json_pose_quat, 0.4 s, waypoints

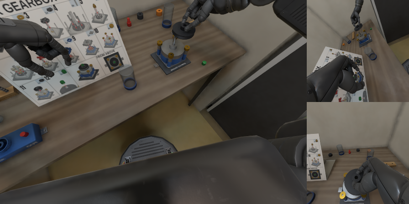R 521 -230 178, -1 62 -78, 100 1 -1, 12, tips 15 28 124, 15 66 125, 7 45 63, -10 43 56, -22 42 51. L 379 187 197, 0 0 -100, -59 81 -1, 21, tips 15 -21 125, 15 -72 126, 6 -43 74, -10 -40 66, -21 -39 60. Base. Head -12 59. Camera 119 -15 450, 39 -11 -91, -20 -98 3
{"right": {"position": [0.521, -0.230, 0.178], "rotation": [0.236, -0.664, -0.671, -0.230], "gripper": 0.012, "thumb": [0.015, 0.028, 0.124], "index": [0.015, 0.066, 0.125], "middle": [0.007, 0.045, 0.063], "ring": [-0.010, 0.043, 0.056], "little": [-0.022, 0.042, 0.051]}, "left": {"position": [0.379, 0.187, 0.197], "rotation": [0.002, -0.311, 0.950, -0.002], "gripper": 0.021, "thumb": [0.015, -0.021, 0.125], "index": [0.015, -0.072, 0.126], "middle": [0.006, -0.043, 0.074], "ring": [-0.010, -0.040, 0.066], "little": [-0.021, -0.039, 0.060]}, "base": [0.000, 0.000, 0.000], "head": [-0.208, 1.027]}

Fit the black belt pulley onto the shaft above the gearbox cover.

{"right": {"position": [0.532, -0.207, 0.161], "rotation": [0.220, -0.701, -0.633, -0.245], "gripper": 0.000, "thumb": [0.017, 0.043, 0.120], "index": [0.017, 0.050, 0.121], "little": [-0.021, 0.041, 0.052]}, "left": {"position": [0.379, 0.188, 0.197]}}
